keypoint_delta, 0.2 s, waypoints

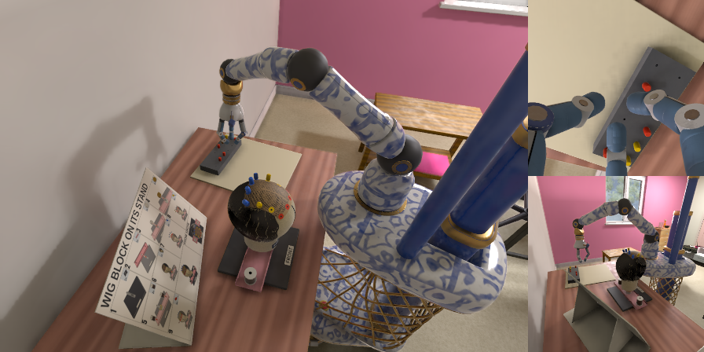R -106 671 850, -5 99 -12, -91 1 42, 23, tips 0 -19 147, 17 10 147, -16 10 146. Base. Camera 823, 2 71 70, 100 -2 0

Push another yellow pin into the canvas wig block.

R459549574506503510498501514i500500500m499500500 B501499500
